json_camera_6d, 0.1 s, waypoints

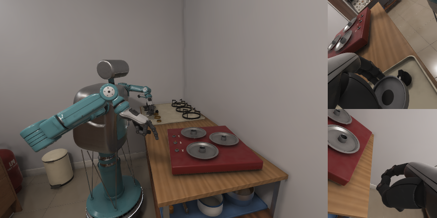R -94 124 635, 5 96 29, 97 2 -25, 0, tips 32 78 95, 29 110 121, 5 40 64. L -129 32 1436, 5 95 30, -39 -25 88, 70, tips 15 -4 125, 21 -88 126, 4 -88 126. Base. Camera 529, -5 -96 -29
{"right": {"position": [-0.094, 0.124, 0.635], "rotation": [0.243, -0.291, 0.925, 0.969, 0.019, -0.248], "gripper": 0.000, "thumb": [0.032, 0.078, 0.095], "index": [0.029, 0.110, 0.121], "middle": [0.005, 0.040, 0.064]}, "left": {"position": [-0.129, 0.032, 1.436], "rotation": [-0.918, 0.158, -0.365, -0.395, -0.255, 0.883], "gripper": 0.070, "thumb": [0.015, -0.004, 0.125], "index": [0.021, -0.088, 0.126], "middle": [0.004, -0.088, 0.126]}, "base": [0.000, 0.000, 0.000]}

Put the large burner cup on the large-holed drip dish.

{"right": {"position": [-0.093, 0.123, 0.635], "rotation": [0.241, -0.289, 0.927, 0.969, 0.021, -0.245], "gripper": 0.000, "thumb": [0.032, 0.078, 0.095], "index": [0.029, 0.110, 0.121], "middle": [0.005, 0.040, 0.064]}, "left": {"position": [-0.112, 0.028, 1.410], "rotation": [-0.928, 0.154, -0.340, -0.370, -0.250, 0.895], "gripper": 0.055, "thumb": [0.016, -0.019, 0.125], "index": [0.020, -0.078, 0.125], "middle": [0.004, -0.083, 0.125]}, "base": [0.000, 0.000, 0.000]}
